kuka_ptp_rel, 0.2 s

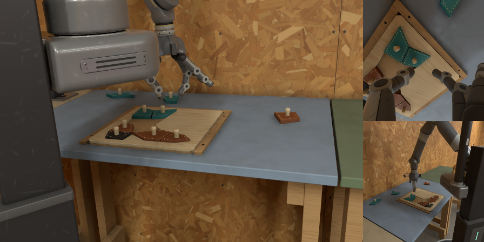R joints -53 36 -10 120 3 27 39, 402 315 88, 5 -1 -100, 98 -17 5, 43, tips 0 -34 176, 30 125 157, 0 32 178, -30 122 160. Torso joints 880. Base. Camera -173 -687 366, 49 81 -31, 85 -53 -5

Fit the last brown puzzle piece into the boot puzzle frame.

PTP_REL {A1 8.72, A2 0.45, A3 1.40, A4 -1.26, A5 -1.79, A6 0.16, A7 -8.71}
